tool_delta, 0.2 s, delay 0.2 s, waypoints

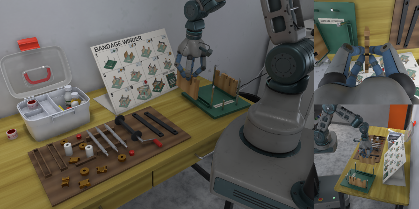R 132 458 986, -4 100 6, -97 -5 25, 16, tips 0 -16 157, 18 0 157, 0 18 157, -17 0 157. Base. Camera 624, 0 52 85, 100 0 0

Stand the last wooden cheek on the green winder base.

R443450521502501497485t500518490i472500483m500472483r527500483 B500500500
